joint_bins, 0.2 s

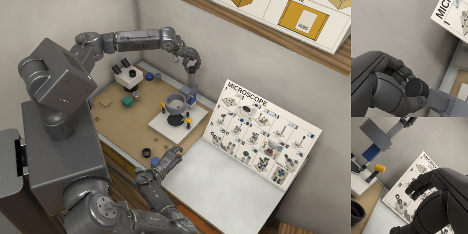R joints 41 8 -113 85 -50 -66 109, 397 142 88, 58 32 -75, 62 42 66, 55, tips 13 6 104, 20 73 105, 5 73 106, -8 34 55, -18 32 50. L joints 46 68 -47 89 63 -55 18, 572 428 273, 1 1 -100, -100 1 -1, 23, tips 18 -23 104, 20 -61 105, 5 -56 105, -8 -36 47, -18 -35 43. Torso joints 855. Base. Camera 149 -554 1278, 21 59 -78, 94 -34 0

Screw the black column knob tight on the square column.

128 128 128 128 128 128 128 173 128 128 128 128 128 128 128 128 128 128 128 128 128 128 128 128 128 128 128 128 128 128 86 131 138 130 128 121 129 128 123 129 128 128 128 128 128 128 128 128 128 128
